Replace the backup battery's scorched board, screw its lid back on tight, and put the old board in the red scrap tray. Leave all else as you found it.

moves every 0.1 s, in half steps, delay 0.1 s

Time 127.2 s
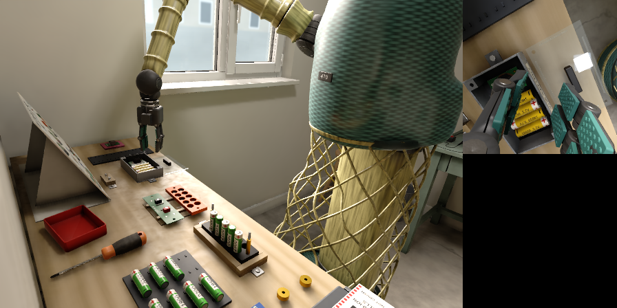C522 R433597505500600501598500482042e466439565

R449502484498586499500e495502454
R455508487500576500500e493506453
R466510491500556500500e494508465
R482510495499532502500e495508479
R494508499499512502500e498506487
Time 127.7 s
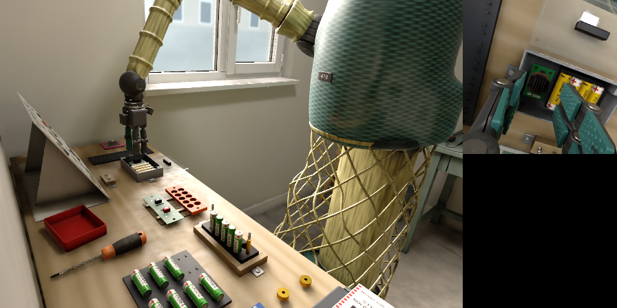C522 R420598502500600500565500424045e465441554

R498504499e499502493
R501500498500500500500e499500497
hold
R500498500502500501494
R500502500
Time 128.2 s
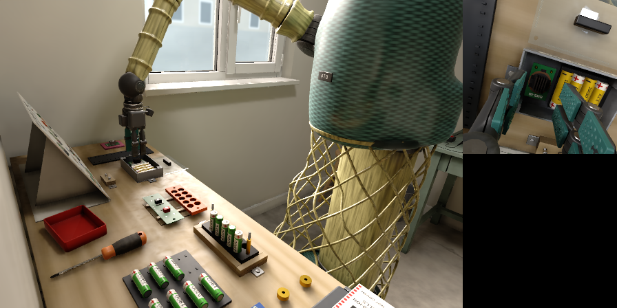C522 R420599502500600500563500422045e464442553

R502506501500500500484
R504514502
R501522503500500500497
R501528503
R502530501
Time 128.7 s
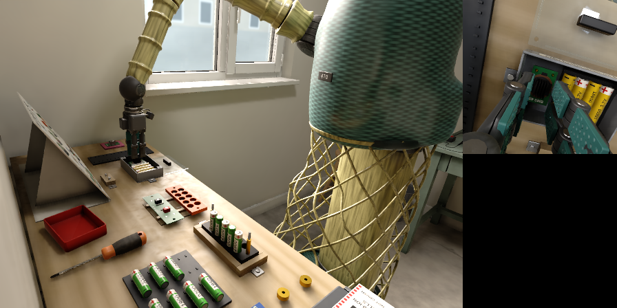C522 R420603502500600500563500422026e464443551

R503524499e492520498
R503516499
R502508501
hold
R501500498500500500474
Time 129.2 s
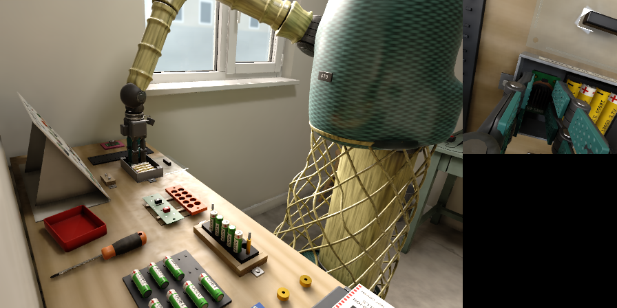C522 R421608502500600500563500422026e462448550

hold
hold
R500498500
hold
hold
hold
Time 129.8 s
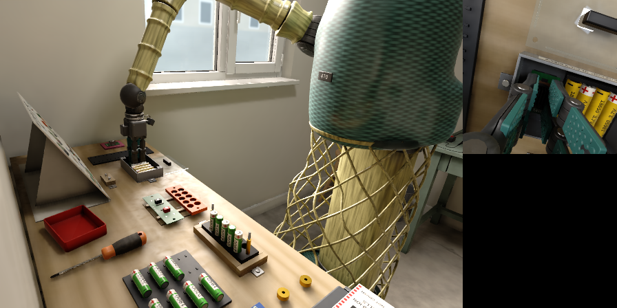C522 R421608502500600500563500422015e462448550

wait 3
R500494500
R500490500
R500480500
R500468500
R500462500
R502464501
R500470500
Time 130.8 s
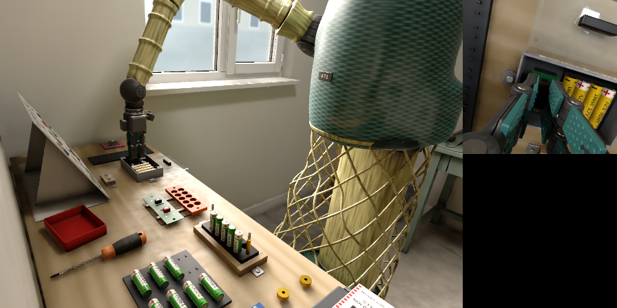C522 R420603502500600500563500422015e463444551

R500478500
R501488498
hold
hold
hold
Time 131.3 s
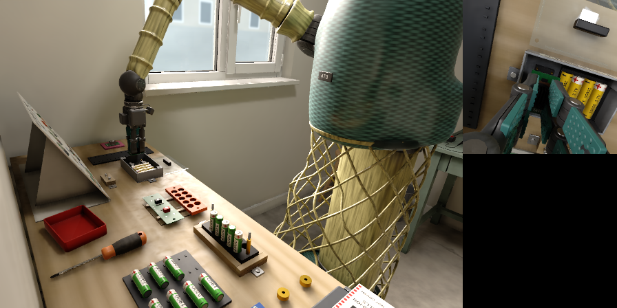C522 R420598502500600500563500422015e465440553

hold
hold
R506498480
R514496457
R522492425e503496447
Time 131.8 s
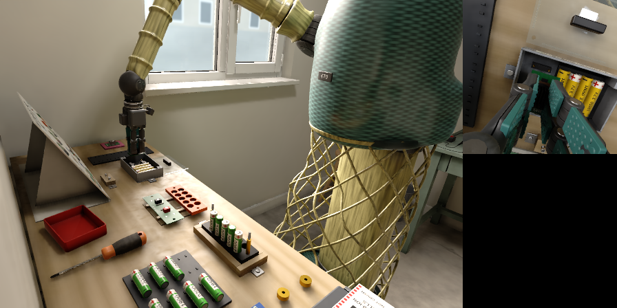C522 R421598500500600500563500422015e465440552

R530490396e504496428
R536488381e508494412
R536488377e511496411
R534494380
R531502390497498501500
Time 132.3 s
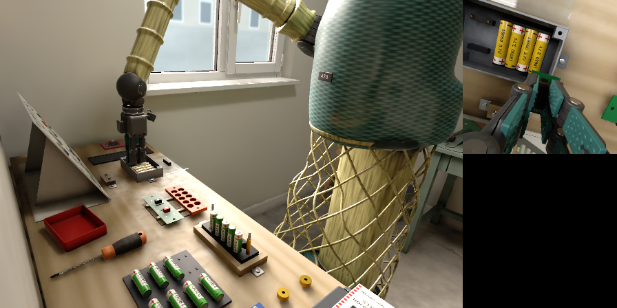C522 R430595470500600501563501422015e467439531

R524526417
R514548448
R508560477
R503556495e488542484
R499538502
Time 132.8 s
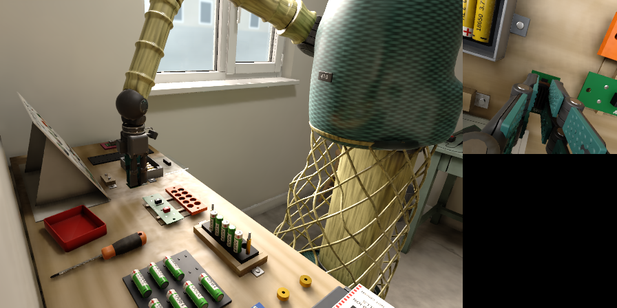C522 R435606454500600500563500423015e468447513

R499520502500500500500
R502508501
hold
hold
hold
R500500500
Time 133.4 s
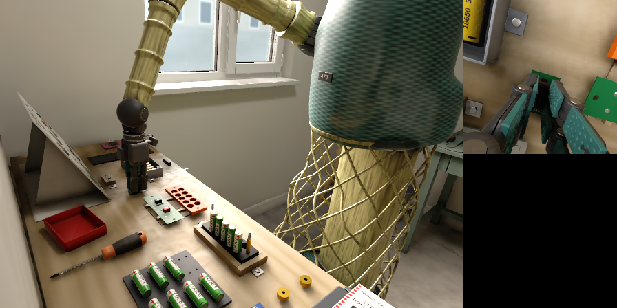C522 R435610454500600500563500423015e467452512

R500504500
R500510500
R500512500
R500510500
R500510500
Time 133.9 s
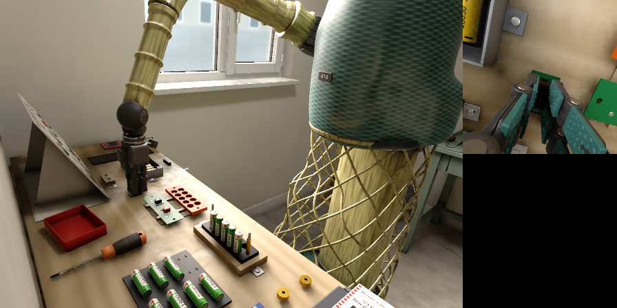C522 R435612454500600500563500423015e466453512

R500500500
hold
hold
hold
hold
hold
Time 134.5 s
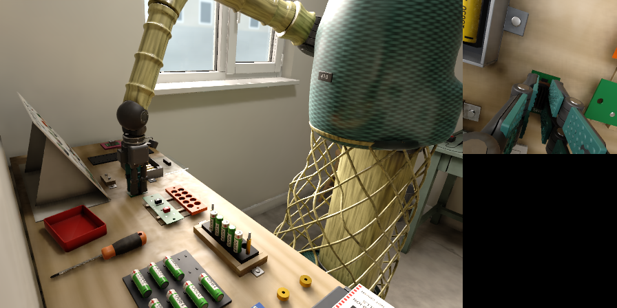C522 R435612454500600500563500423015e466453511

R501500498500500500515
hold
hold
hold
R500496500
R500490500
